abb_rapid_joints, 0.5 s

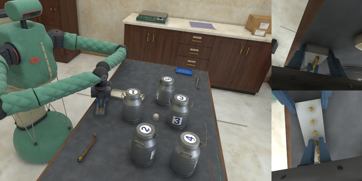R joints 90 38 -85 104 -90 94 -59, 765 -109 835, 0 0 -100, 82 58 0, 12. L joints 77 38 -78 118 -111 63 -159, 719 -41 819, 31 -53 -79, 86 51 0, 50. Torso joints 463. Base. Camera 1339 -890 1563, -35 77 -54, 89 45 7
T_ROB_R: MoveAbsJ [89.6,38.3,-85.2,104.2,-89.8,94.1,-59.2], vmax, fine, tool0;
T_ROB_R: g_MoveTo 11.7;
T_ROB_L: MoveAbsJ [77.3,37.9,-77.8,118.0,-110.6,62.7,-158.6], vmax, fine, tool0;
T_ROB_L: g_MoveTo 49.9;
Set_torso [462.5];
Set_base [0.0,0.0,0.0];

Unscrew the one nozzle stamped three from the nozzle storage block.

T_ROB_R: MoveAbsJ [89.6,38.3,-85.3,104.2,-89.6,94.1,-1.3], vmax, fine, tool0;
T_ROB_L: MoveAbsJ [77.3,37.9,-77.9,118.0,-110.8,62.7,-158.4], vmax, fine, tool0;
T_ROB_L: g_MoveTo 39.7;
